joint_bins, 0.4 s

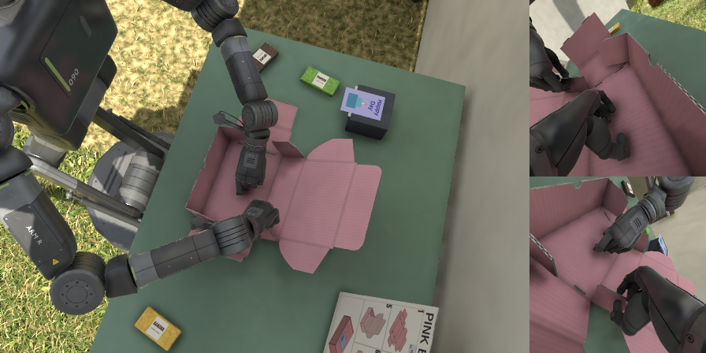R joints 43 36 -56 85 69 -58 -61, 502 -149 67, 31 -13 -94, 3 99 -13, 0, tips 16 36 106, 20 50 108, 6 44 64, -9 41 57, -22 41 52. L joints 42 21 -69 78 71 -52 -43, 413 -14 -1, 0 0 -100, -9 100 0, 27, tips 16 -18 107, 16 -77 107, 6 -44 74, -10 -40 66, -21 -39 60. Torso joints 377. Base. Camera 544 -383 1153, -7 32 -94, 96 29 3

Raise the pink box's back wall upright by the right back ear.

113 139 123 156 100 138 146 0 128 128 128 128 128 128 128 129 127 127 129 128 128 128 128 128 128 128 128 128 128 128 86 126 128 128 128 128 128 128 128 128 128 128 128 128 128 128 128 128 128 128
